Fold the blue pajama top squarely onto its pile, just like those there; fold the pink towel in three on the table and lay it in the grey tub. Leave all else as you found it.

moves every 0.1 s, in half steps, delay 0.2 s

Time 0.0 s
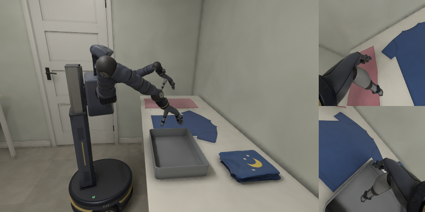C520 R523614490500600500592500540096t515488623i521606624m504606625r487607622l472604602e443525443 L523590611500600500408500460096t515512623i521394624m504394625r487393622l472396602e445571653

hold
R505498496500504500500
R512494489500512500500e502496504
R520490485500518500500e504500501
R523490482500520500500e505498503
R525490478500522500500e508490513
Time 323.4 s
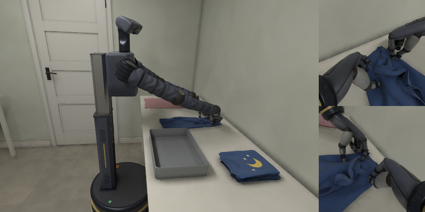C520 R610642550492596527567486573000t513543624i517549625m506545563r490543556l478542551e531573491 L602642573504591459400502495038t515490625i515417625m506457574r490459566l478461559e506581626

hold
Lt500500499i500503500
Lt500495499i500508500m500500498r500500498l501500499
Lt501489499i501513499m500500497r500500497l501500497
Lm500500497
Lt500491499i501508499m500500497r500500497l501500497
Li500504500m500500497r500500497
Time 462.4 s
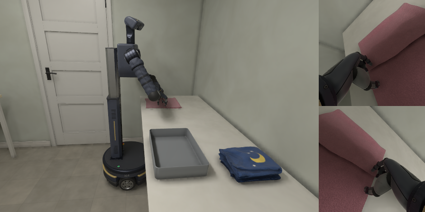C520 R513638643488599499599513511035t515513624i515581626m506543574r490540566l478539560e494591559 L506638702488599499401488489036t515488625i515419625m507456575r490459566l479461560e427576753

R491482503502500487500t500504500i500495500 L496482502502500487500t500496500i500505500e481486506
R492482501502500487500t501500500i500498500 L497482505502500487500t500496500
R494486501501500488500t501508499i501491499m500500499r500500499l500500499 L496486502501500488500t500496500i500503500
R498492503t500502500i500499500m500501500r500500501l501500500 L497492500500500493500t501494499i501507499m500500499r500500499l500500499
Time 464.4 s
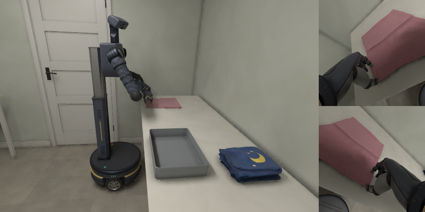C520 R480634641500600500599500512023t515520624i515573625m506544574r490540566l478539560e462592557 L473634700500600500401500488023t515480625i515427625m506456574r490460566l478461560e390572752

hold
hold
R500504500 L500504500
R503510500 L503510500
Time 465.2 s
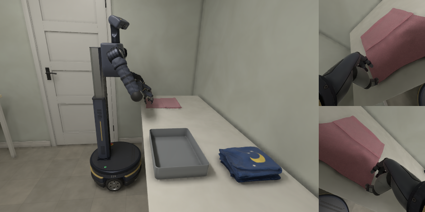C520 R480636641500600500599500512023t515520624i515573625m506544574r490540566l478539560e462592557 L474636700500600500401500488023t515480625i515427625m506456574r490460566l478461560e390573751

R502512501 L500512500
R500512500 L500512500
R500510500 L500512500
R501510498 L500512500
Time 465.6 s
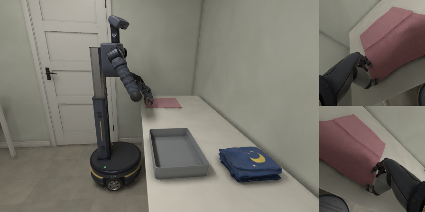C520 R480638641500600500599500512023t515520624i515573625m506544574r490540566l478539560e461592557 L474638700500600500401500488023t515480625i515427625m506456574r490460566l478461560e389574750

R501512498 L500510500
R500512500 L500510500
R500512500 L501512498
R500512500501500498500 L501512498
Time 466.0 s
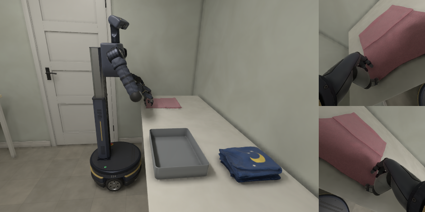C520 R481641641500600500599500512023t515520624i515573625m506544574r490540566l478539560e460593556 L474641700500600500401500488023t515480625i515427625m506456574r490460566l478461560e389575749

R501510498 L500508500
hold
L500504500
Rt500500501
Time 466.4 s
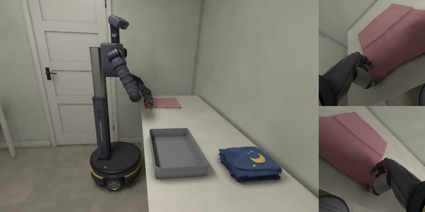C520 R481642641501600501599499512023t515520624i515573625m506544574r490540566l478539560e460593556 L474642700500600500401500488023t515480624i515427625m506456574r490460566l478461560e389576748

hold
Rt500505500i500496500 Lt500494500i500504500
Rt500506500
Lt500494500
Rt500505500i500496500 Lt500495500i500504500
Rt500505500i500496500 Lt500495500i500504500
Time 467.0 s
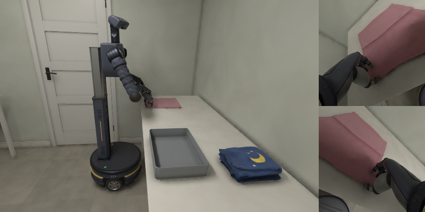C520 R481642641501600501599499512017t515525625i515570625m506544574r490540566l478539560e460593556 L474642700500600500401500488017t515475625i515429625m506457574r490460566l478461560e389576748

Rt500505500i500496500 Lt500495500i500505500
Rt500505500i500496500 Lt500495500i500505500
Rt500505500i500495500 Lt500496500i500505500
Rt500505500i500495500 Lt500495500i500505500
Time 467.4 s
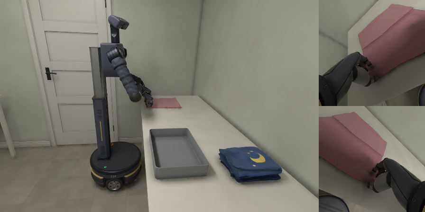C520 R481642641501600501599499512010t515530625i515567625m506544574r490540566l478539560e460593556 L474642700500600500401500488010t515469625i515433626m506457574r490460566l478461560e389576748

Rt500505500i500495500 Lt500495500i500506500
Rt500505500i500494500 Lt500495500i500506500
Rt500505500i501494500 Lt500495500i501507500
Rt500505500i501493500 Lt500495500i501507500
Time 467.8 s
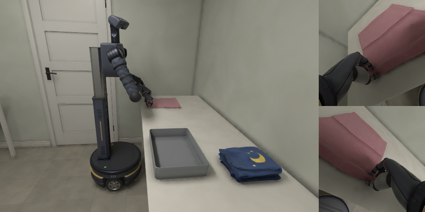C520 R481642641501600501599499512002t515536625i515562626m506544574r490540566l478539560e460593556 L474642700501600500401501488002t515464625i515438626m506457574r490460566l478461560e389576748

Rt500506500i501493500 Lt500494499i501508499
Rt500506499i501492499 Lt500493499i501508499
Rt500508499i501491498 Lt500492499i500504499
Ri501493498 Lt500493498i501508498
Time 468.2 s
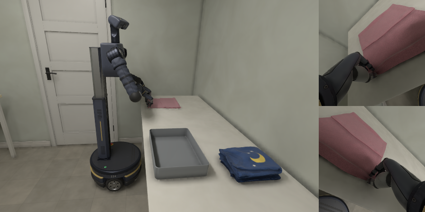C520 R481642641501600501599499512000t515539626i516558627m506544574r490540566l478539560e460593556 L474642700501600500401501488000t515461625i516443627m506456574r490460566l478461560e389576748

Rt501517493i503481493m500500498r500500498l501500498 Lt502481493i504520493m501500498r500500498l501500498
Rt503529486i506470486m500500497r500500497l501500497 Lt503471487i506531486m501500497r500500497l501500497
Rt504534482i507464481m500500497r500500497 Lt504466483i506535481m500500497r500500497
Rt504534483i507465482m500500497r500500497l501500497 Li503534481m500500497r500500497l501500497
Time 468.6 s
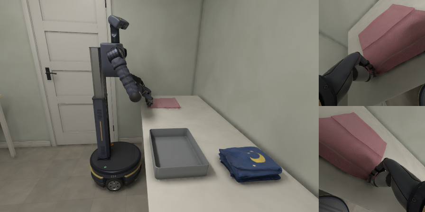C520 R481642641501600501599499512000t515540625i516556626m506544573r490540565l479539558e460593556 L474642700501600500401501488000t517461626i520445627m506456572r490460565l479461558e389576748

Rm500500497r500500497 Lt504466483m500500497r500500497
Rm500500497r500500497l500500498 Li507534482m500500497r500500497l501500498
Rm500500497r500500497l500500498 Lm500500497r500500497l500500498
Rm500500497l500500498 Lm500500497l500500498
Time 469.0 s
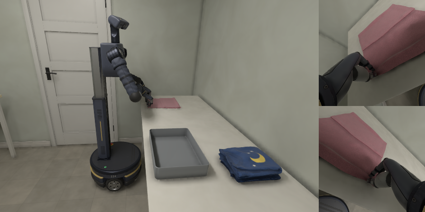C520 R481642641501600501599499512000t515539625i516555626m506544569r490540561l479539555e460593556 L474642700501600500401500488000t515460625i516444627m506456568r490460561l480461555e389576748

Rm500500497r500501497l500501498 Lm500500497r500499497l500500498
Rm500500497l500501498 Lm500500497l500499498
Rm500500497l500501498 Lm500499498
Rm500501498r500501499 Lm500499498r499499498l500499499
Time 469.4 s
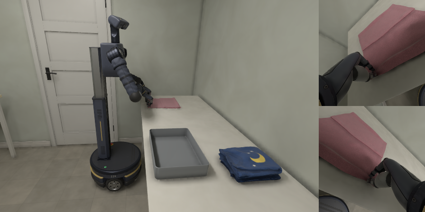C520 R481642641501600501599499512000t515539625i516555626m506544565r490540558l479540553e460593556 L474642699500600500401500488000t514460625i516444626m506456565r491459558l479461553e389576748

Rr500501499l500501499 Ll500499499
Rm500501499 Lr499499499
Rr499501499 Lr500498499l500499499
hold
Rr500501499
Rr500501499
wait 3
R500494500 L502494504
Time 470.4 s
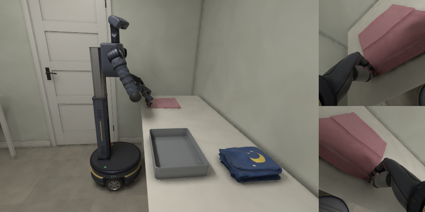C520 R481642641501600501599499512000t515539625i516555626m506545563r490543556l478541551e460593556 L474642699500600500401500488000t514460625i516444626m506455563r490457556l478458551e389576748

R504484501 L505484503
R512476501e515492503 L512476504
R514472500499500502500e519490504 L516472501
R517472500e518490503 L519472501499500502500
R520472502500500503500 L520474502
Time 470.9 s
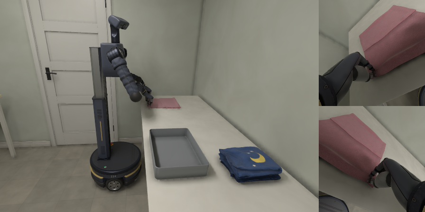C520 R482638641500600500599500512000t515539625i516555626m506545563r490543556l478541551e462592556 L476638700500600500401500488000t514460625i516444626m506455563r490457556l478458551e391575750

R525474503499500504500 L525472503500502503500
R528474502 L528472502499502504500
R531472505500500503500 L530472502499500504500
R534472504499500504500 L532474503499500504500
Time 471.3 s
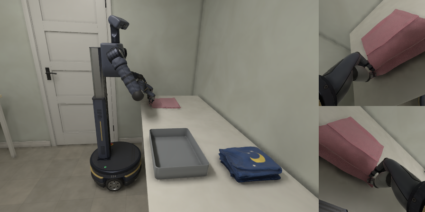C520 R487633641498600500599502512000t515539625i516555626m506545563r490543556l478541551e466590557 L480633701498600500401498489000t514460625i516444626m506455563r490457556l478458551e396575751

R532472503 L534472504499500504500
R532470503499500504500 L534470504499500504500
R531468505499500504500 L532468503499500504500
R534468504499500504500e526480508 L532468503499500504500
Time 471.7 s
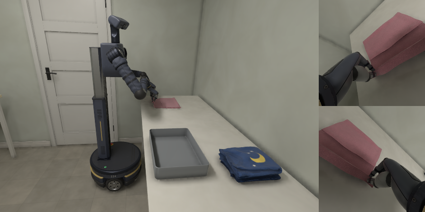C520 R494627642495600499599505512000t515539625i516555626m506545563r490543556l478541551e470587559 L487627701495600499401495489000t514460625i516444626m506455563r490457556l478458551e403576751

R535468502498500506500 L534468504499500504500
R537468504500500507500 L535468505500500507500
R537470504500500507500 L538468505500500507500
R539472503498500506500 L539472503498500506500
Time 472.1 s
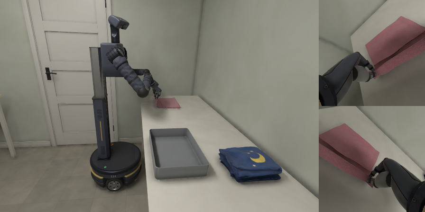C520 R501620643491600499599509512000t515539625i516555626m506545563r490543556l478541551e475583561 L494620702491600499401491489000t514460625i516444626m506455563r490457556l478458551e412577750

R543472505499500504500 L541474504498500506500
R543476505501500506500 L544476504500500507500
R545482505500500507500 L545482505500500507500
R547490503500500507500 L547488503498500506500
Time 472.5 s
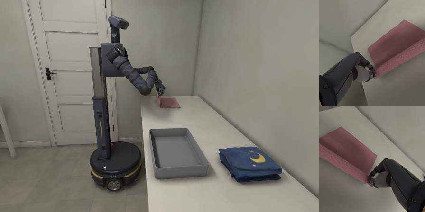C520 R509614644487599498598513512000t515539625i516555626m506545563r490543556l478541551e479580563 L503614703486599498402486489000t514460625i516445626m506455563r490457556l478458551e422577748

R548498504499500504500 L547498506499500504500
R545508505499500504500e516484511 L547508506499500504500
R545516505499500504500 L545518505499500504500
R544522504499500504500 L543522505500500503500
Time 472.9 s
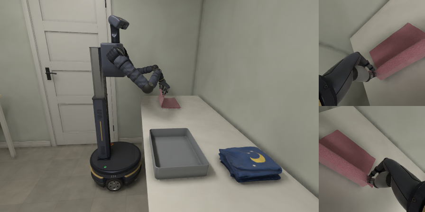C520 R519612645482598498598518512000t515539625i516555626m506545563r490543556l478541551e483576566 L512612704482598498402481489000t515460625i516445626m506455563r490457556l478458551e432578744

R541522504499500504500 L541522504500500503500
R538524505 L539524503500500503500
R537526504500500503500 L537526504500500503500
R535526502 L534526504500500503500
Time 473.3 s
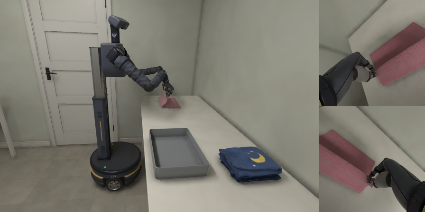C520 R528617646478598497597522512000t515539625i516555626m506545563r490543556l478541551e485575569 L522617705478598497403478489000t515460625i516445626m506455563r490457556l478458551e438579739

R532528503500502503500 L531528505499500502500
R529530503 L529530503499500502500
R527528504499500502500 L528530502
R526528501 L525528503500498503500
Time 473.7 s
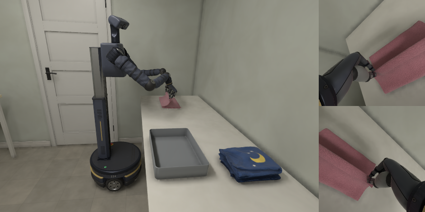C520 R535623646476597498596524511000t515539625i516555626m506545563r490543556l478541551e485574573 L529623706476597497404476489000t514460625i516445626m506455563r490457556l478458551e443580735

R524528500499500502500 L525526503
R523526502 L523524502
R522524503502500501500 L520526502500500500500
R519524504502500501500 L520524502
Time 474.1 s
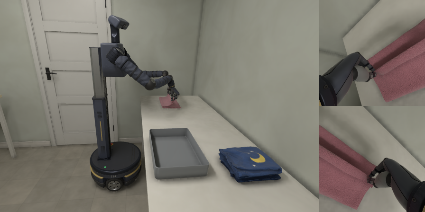C520 R541629647474597497596526511000t515539625i516555626m506545563r490543556l478541551e486574578 L534629706474597497404474489000t514460625i516445626m506455563r490457556l478458551e448580731

R518522503 L518522503499500502500
R514520500500500500500 L514520500
R510512500 L509512501
hold
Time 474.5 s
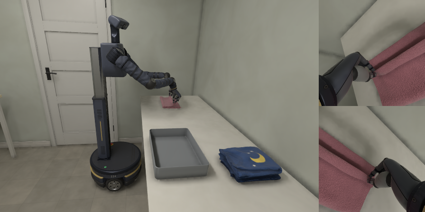C520 R545634647473596497596527511000t515539625i516555626m506545563r490543556l478541551e486573581 L538634706473596496404473489000t514460625i516445626m506455563r490457556l478458551e451580728

hold
hold
R498500499
L500500500502500501500
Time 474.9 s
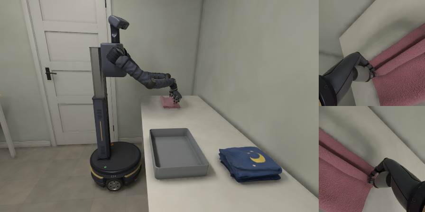C520 R546635647473596497596527511000t515539625i516555626m506545563r490543556l478541551e486573582 L539635707473596496404473489000t514460625i516445626m506455563r490457556l478458551e451580728

hold
hold
hold
R506504502 L506504499
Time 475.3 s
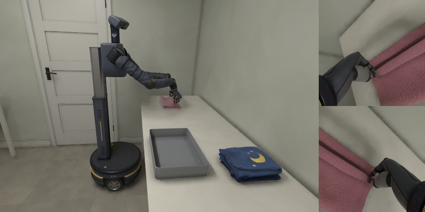C520 R546635647473596497596527511000t515539625i516555626m506545563r490543556l478541551e486573582 L539635707473596497405473489000t514460625i516445626m506455563r490457556l478458551e451580728

R512510501 L512510501
R515512503 L516514501
R513512502 L513512502
R508506503 L507506500
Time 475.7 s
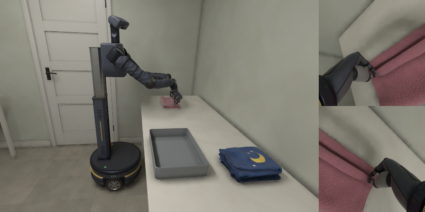C520 R548637647473596497596527511000t515539625i516555626m506545563r490543556l478541551e486573584 L541637707473596497405472489000t514460625i516445626m506455563r490457556l478458551e453580726

R503502500
L500500500
hold
Ri507467482 L500500500
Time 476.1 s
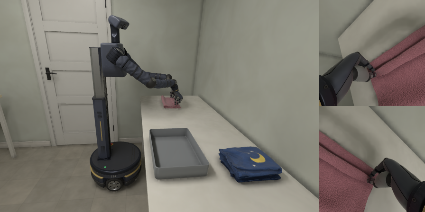C520 R549638648473596497596527511000t515539625i516555626m506545563r490543556l478541551e486572585 L542638707473596497405473489000t514460625i516445626m506455563r490457556l478458551e454580725

R500498500500500497500t502523490i504478490m500500502r500500502l500500501 L500498500500500497500t503478490i504522490m500500502r500501502l500501501
R497494500501500496500t500496498i500504499m500497504r500499504l501497503 L500494500500500493500t501504498i500494499m500503504r500502506l501501503
R496494499500500493500t500478499i499521500m500499509r500498508l501498505 L497492500501500491500t500524499i499477499m500501509r500502505l501502507
R496494499501500491500t500473499i499527499m500499505r500499505 L496494499501500491500t500528500m500500506r500502507l500501505
R497496500501500491500t500475500i499525499m500500503l500500503 L496496499501500491500t500525500i499478499m500500504r500501505
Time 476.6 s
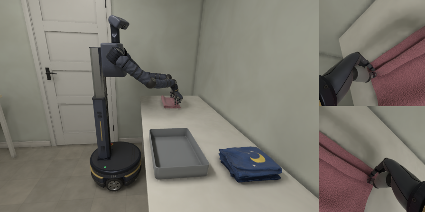C520 R549637648476597497596525511000t515537624i516556626m506543566r490542559l479540553e486573583 L542637707476597497404476489000t515462624i517442626m506457566r490459560l478460553e452580726

R497496500501500491500t500488500i500511499m500500504r500500502e500502483 L497496500501500491500t500511500i499490500m500500504r500500504l500500502
R497496498502500490500t500497500l500500502 L496496499501500491500t500503500i500496500r500500502e482502515
R497494498501500488500i500499500r500500502 L496496499501500488500
R496496499501500488500r500500502l500500502 L496494499501500488500l501500501
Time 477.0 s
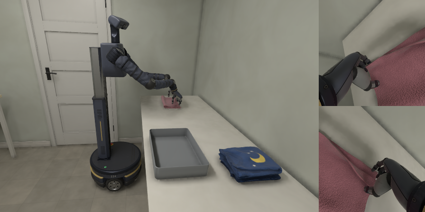C520 R548636648482598498598518511038t515511624i515583625m506543572r490541564l478539557e485574580 L542636707482598498402482488037t515489624i515417625m506457573r490460566l478461558e449581729

R496496499501500488500 L496496499501500488500
R496496499501500488500r500499501 L496496499502500487500
R496496499501500488500 L496496499502500487500l500500501
R494496498504500488500 L496496499501500488500
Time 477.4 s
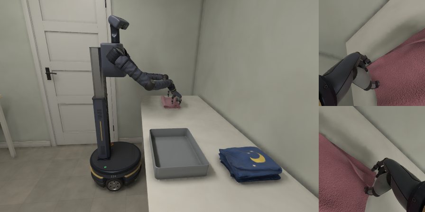C520 R548635648491600499599509512037t515511624i515582625m506543574r490541566l478539559e484576577 L541635707491600499401491488037t515489625i515418625m506457574r490460566l479461559e444583731

R495496497504500488500 L495496497501500488500
R497496498501500488500 L495496497501500488500
R496498499501500488500 L497496498501500488500
R496498499501500488500 L497500500502500490500
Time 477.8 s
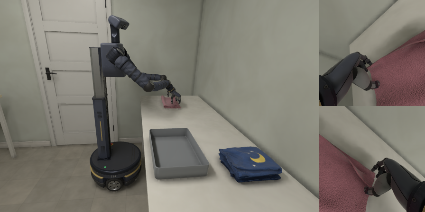C520 R547634647500600501599500511037t515511624i515582625m506543574r490540566l478539559e482578574 L541634706500600500401500488037t515489625i515418625m506457574r490460566l479461560e440584732

R497500500502500490500 L497500500502500490500
R499502502501500491500 L496502499501500491500
R498506499501500491500 L498506499501500491500
R498510499501500491500 L500512500501500491500
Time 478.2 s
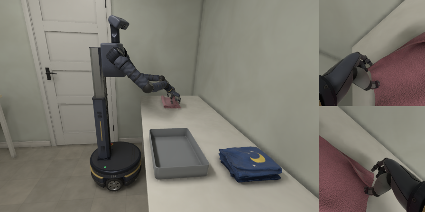C520 R547634647508600502599492511037t515511624i515582625m506543574r490540566l478539559e481580572 L540634706508600501401508488037t515489625i515418625m506457574r490460566l479461560e437586733

R498514499500500493500 L500514500500500493500
R500510500 L498508499
L498504499
hold
